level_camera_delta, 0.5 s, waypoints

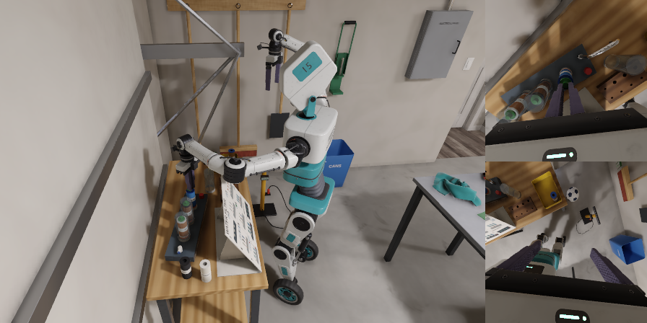R 173 564 1575, 0 100 0, 45 0 89, 128. L -252 920 1098, 0 100 0, 44 0 90, 13. Base. Camera 1105, 0 57 82, 100 -1 0

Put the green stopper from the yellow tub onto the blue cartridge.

R500500500 L500510500500500500520 B500500500
